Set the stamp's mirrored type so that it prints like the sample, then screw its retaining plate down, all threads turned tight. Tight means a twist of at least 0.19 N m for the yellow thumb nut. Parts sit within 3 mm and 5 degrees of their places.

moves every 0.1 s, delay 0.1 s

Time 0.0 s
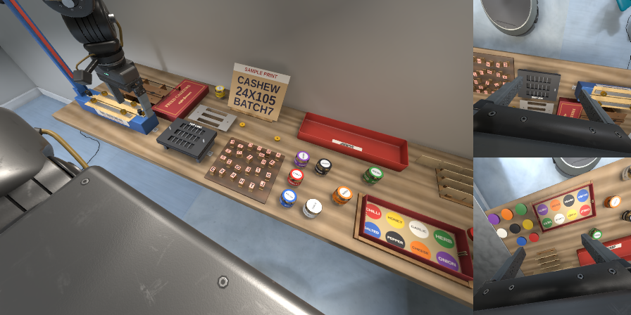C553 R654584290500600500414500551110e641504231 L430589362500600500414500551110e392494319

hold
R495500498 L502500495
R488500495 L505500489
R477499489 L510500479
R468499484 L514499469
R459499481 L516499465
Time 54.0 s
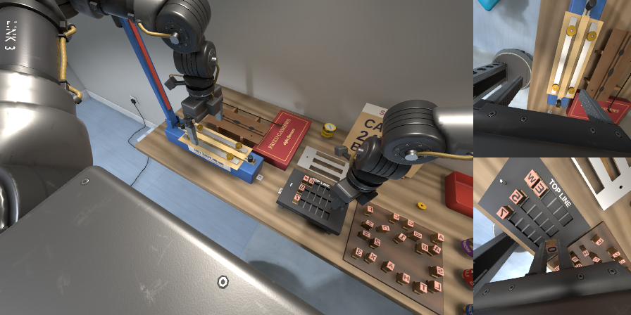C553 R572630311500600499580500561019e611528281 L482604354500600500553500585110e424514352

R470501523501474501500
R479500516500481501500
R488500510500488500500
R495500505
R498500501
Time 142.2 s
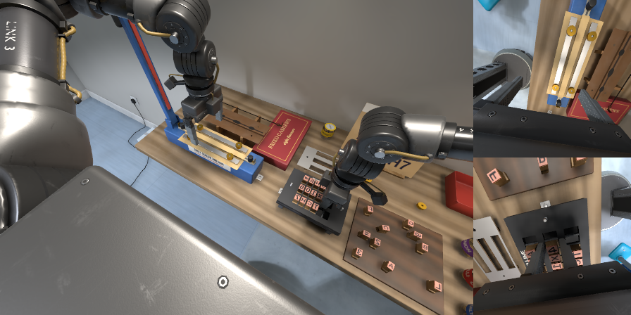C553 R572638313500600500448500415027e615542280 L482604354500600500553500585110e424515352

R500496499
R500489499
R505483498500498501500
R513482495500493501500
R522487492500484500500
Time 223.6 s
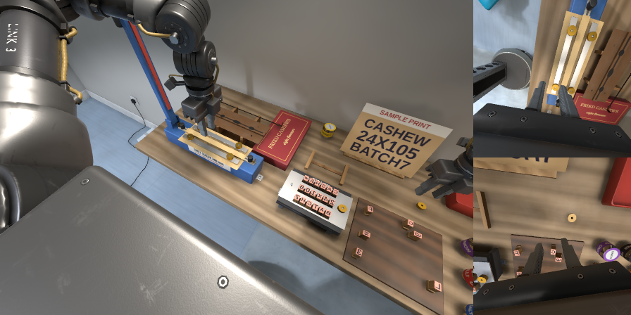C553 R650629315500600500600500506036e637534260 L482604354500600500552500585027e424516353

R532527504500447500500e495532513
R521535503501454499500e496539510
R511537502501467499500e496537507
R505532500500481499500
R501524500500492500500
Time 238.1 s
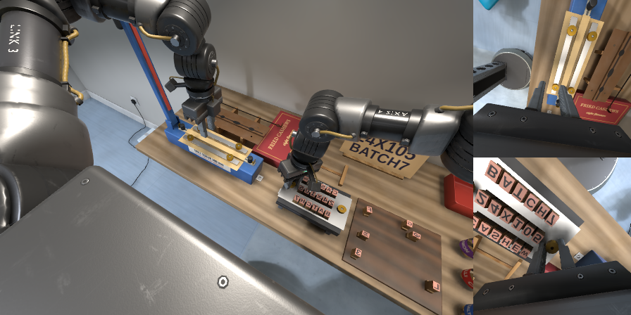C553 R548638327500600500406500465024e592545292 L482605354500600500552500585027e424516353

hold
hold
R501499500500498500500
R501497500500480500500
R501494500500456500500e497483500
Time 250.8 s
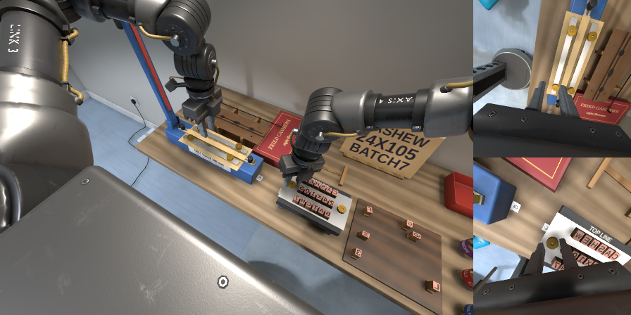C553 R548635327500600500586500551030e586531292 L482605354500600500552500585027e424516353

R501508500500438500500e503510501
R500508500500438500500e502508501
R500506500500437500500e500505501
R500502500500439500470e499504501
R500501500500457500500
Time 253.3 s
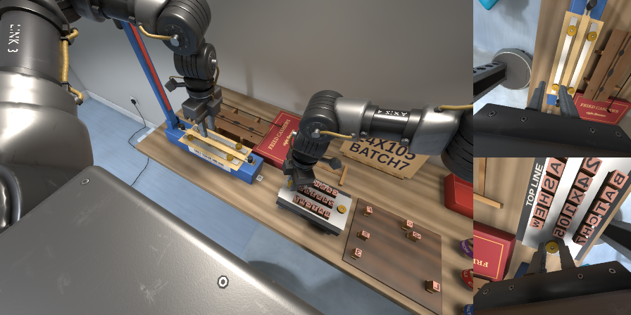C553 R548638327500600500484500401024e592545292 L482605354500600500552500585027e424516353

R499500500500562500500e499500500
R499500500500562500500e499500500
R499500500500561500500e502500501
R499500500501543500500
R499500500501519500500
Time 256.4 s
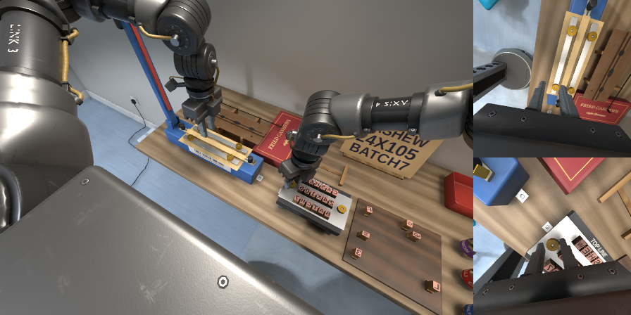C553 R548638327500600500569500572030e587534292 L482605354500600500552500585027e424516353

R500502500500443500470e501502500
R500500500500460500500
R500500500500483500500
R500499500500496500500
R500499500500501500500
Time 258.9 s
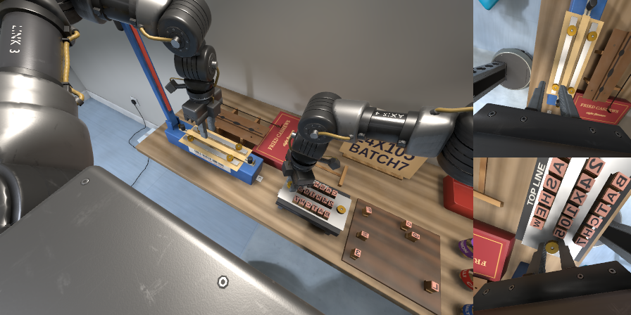C553 R548639327500600500507500400024e591546292 L482606354500600500552500585027e424517353

R499500500500530500500
hold
R500500500500502500500
hold
hold
R501500500500523500500e501497500
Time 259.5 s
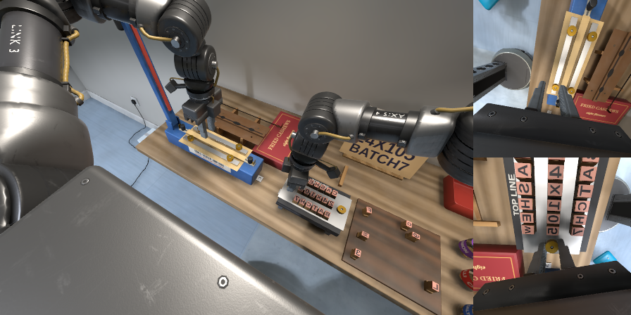C553 R548639327500600500473500404023e591546292 L482606354500600500552500585027e424517353

R501500500500543500500e501497500
R500500499500535500500
hold
R500500499
hold
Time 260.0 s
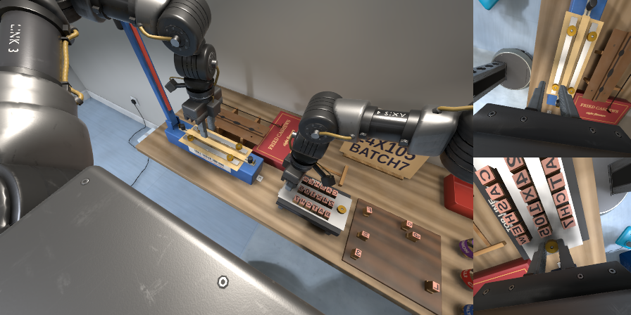C553 R548639327500600500437500423023e592545292 L482606354500600500552500585027e424516353

hold
R500500499500513500500
R500500499500523500500e501501500
R500500499500519500500
hold
hold
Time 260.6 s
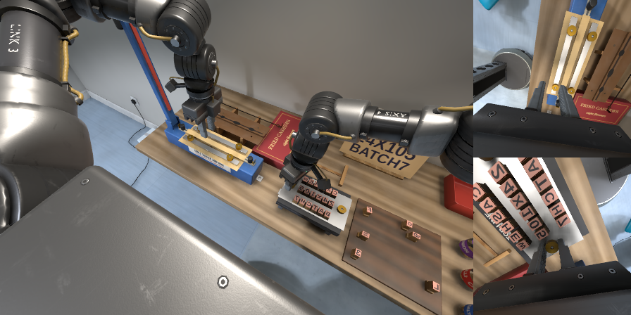C553 R548639327500600500422500438024e592546292 L482605354500600500552500585027e424516353

hold
R500500500500508500500
R500500500500514500500
R500500500500512500500
hold
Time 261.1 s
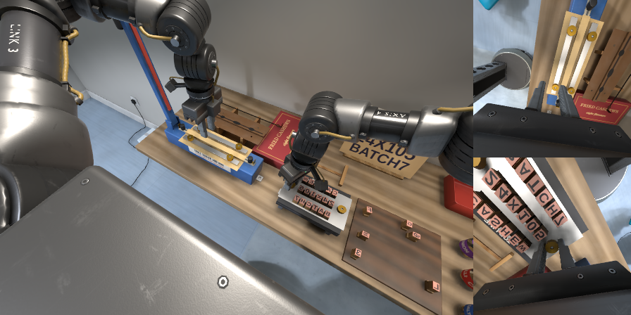C553 R548639327500600500415500447024e592547292 L482605354500600500552500585027e424516353

hold
R500500499500513500500e498494500
R500500499500523500500
R500499499500518500500
hold
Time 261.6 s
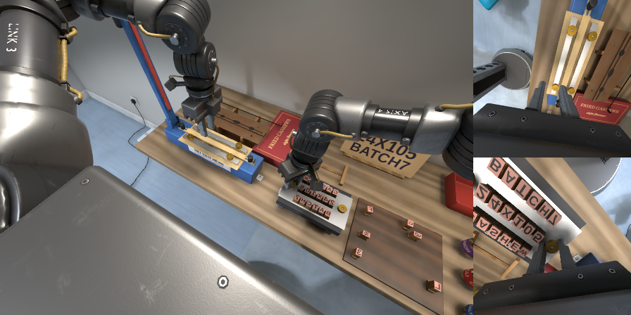C553 R548638327500600500406500467025e592545292 L482604354500600500552500585027e424515352

hold
R500499500500501500500
hold
hold
R500499500500500500510
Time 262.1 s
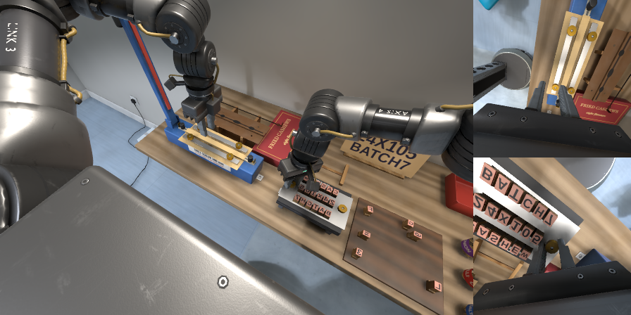C553 R548638327500600500405500470024e592545292 L482604354500600500552500585027e424515352

R500499500500500500505
hold
hold
hold
hold
hold
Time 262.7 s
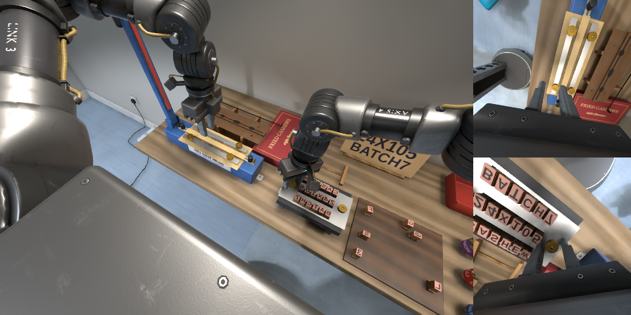C553 R548637327500600500405500470029e592545292 L482604354500600500552500585027e424515352

hold
R500500499500492500500
R500500499500479500500
R500500500500469500500
R500500500500466500500
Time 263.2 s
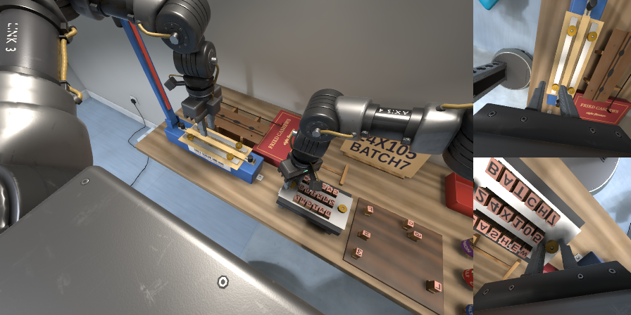C553 R548637327500600500412500452029e591543292 L482604354500600500552500585027e424515352

R500500500500473500471
R499500500500486500500
R500500500
hold
hold
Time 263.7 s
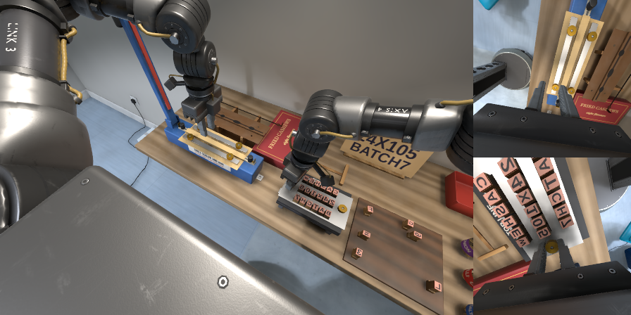C553 R548638327500600500431500427023e591542292 L482604354500600500552500585027e424515352

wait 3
R500500500500504500500
R500500500500507500500
R500500500500509500500
R500500499500509500500
hold
R500500499500503501500
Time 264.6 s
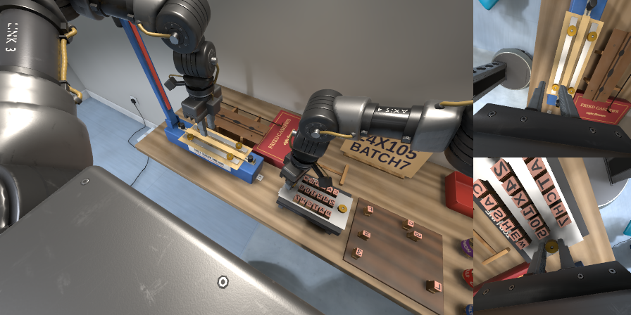C553 R548638327500600500424500435023e591543292 L482604354500600500552500585027e424515352

hold
hold
R500500499500501500510
R500500499500501500506
hold
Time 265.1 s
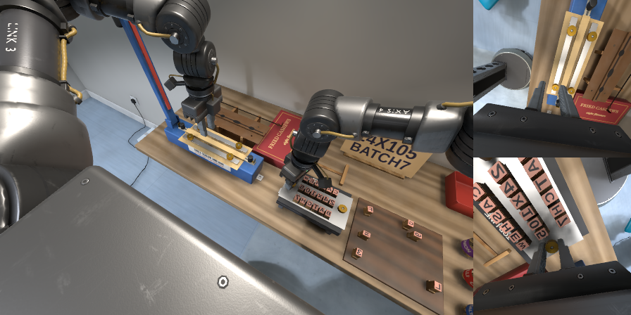C553 R548638327500600500423500436025e592543292 L482604354500600500552500585027e424515352

R500499500
R500498501e499494500
R500492501
R501484499500500500531
R507475494
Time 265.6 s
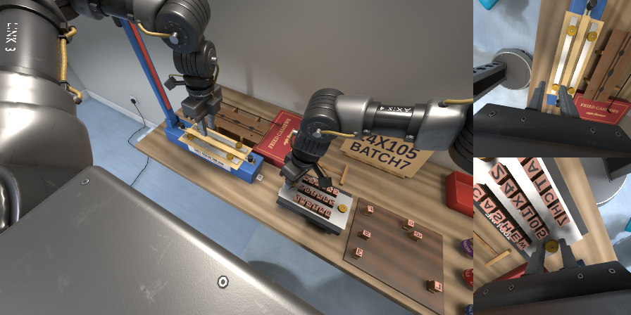C553 R548635327500600500423500436029e592539291 L482604354500600500552500585027e424515352

R515472487
R527476479
R537483471
R542487468
R543488467e543488472
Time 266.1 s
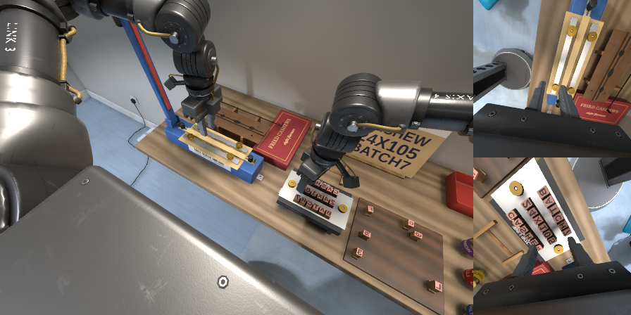C553 R561624317500600501423500436060e609531283 L482604354500600500552500585027e424515352

R543488467e540483469
R542488467e534475467
R541488467e532478465
R541487467e533485462
R542488467e533490459
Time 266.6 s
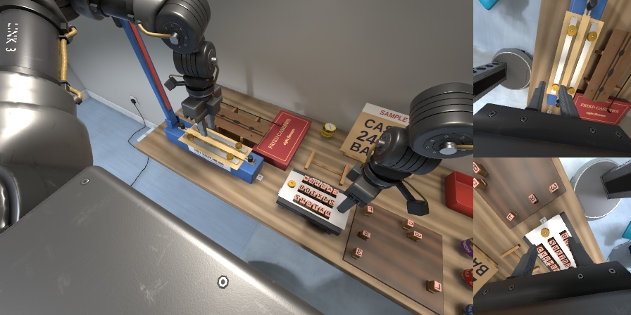C553 R585617299500600501423500436060e629522264 L482604354500600500552500585027e424516353

R542488468
R537489472
R530491476
R521494483
R514496489
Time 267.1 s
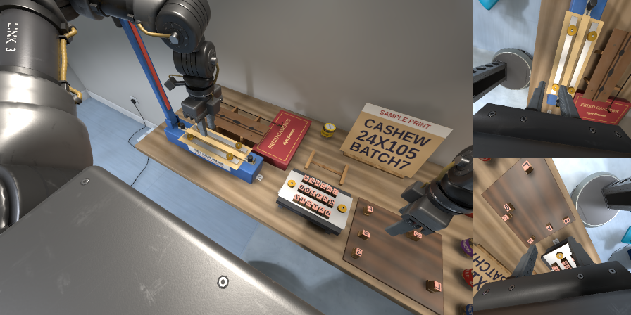C553 R602612286499600501423500436060e642519245 L482604354500600500552500585027e424515353

R507498495
R503499498
hold
hold
hold
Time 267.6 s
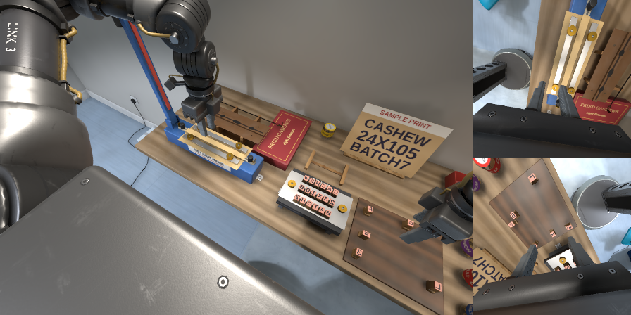C553 R604612284500600500423500436060e643519243 L482604354500600500552500585027e424515353

hold
hold
hold
hold
hold
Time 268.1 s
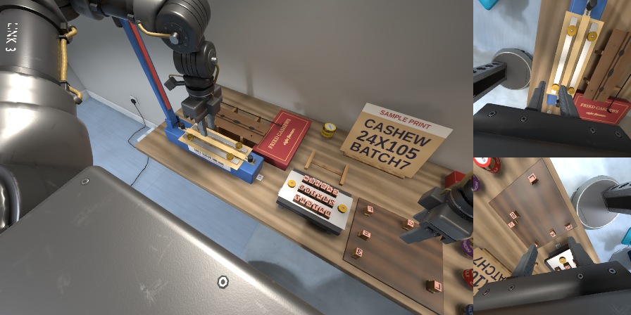C553 R604612284500600500423500436060e643519243 L482604354500600500552500585027e424515353

hold
hold
hold
hold
hold
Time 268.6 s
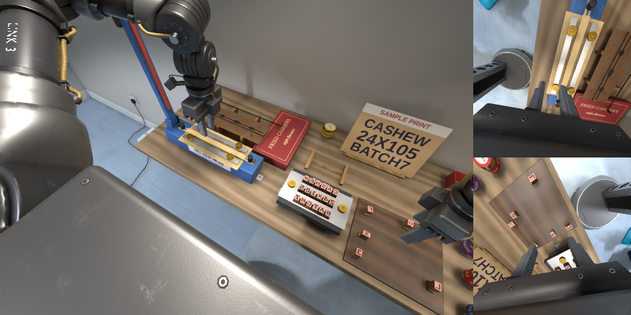C553 R604612284500600500423500436060e643519243 L482604354500600500552500585027e424515353

done
